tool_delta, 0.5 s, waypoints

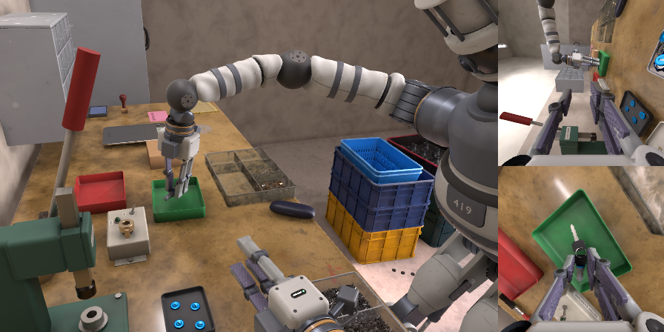R -166 445 782, -13 99 5, 92 14 -37, 21. L 9 351 412, -47 1 88, 5 100 1, 32. Camera 501, 1 44 90, 100 -3 0

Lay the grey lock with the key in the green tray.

R500502527500500500495 L500500499
